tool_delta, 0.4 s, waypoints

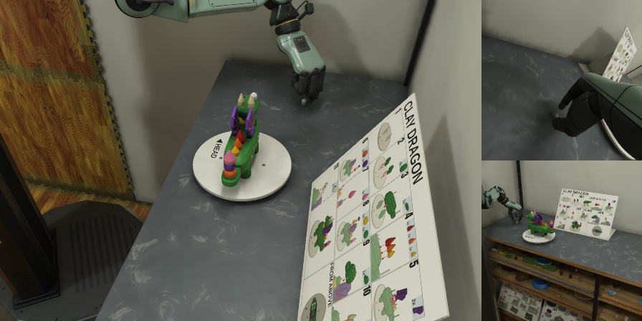R 166 680 964, 0 100 -1, 51 -1 -86, 11, tips 19 35 148, 20 78 150, 8 53 89, -13 49 80. Base. Camera 715, 0 69 72, 100 1 0

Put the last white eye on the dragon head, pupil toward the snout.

R500500514499501500499t500500500i500500500m500500500r500500500 B500500501
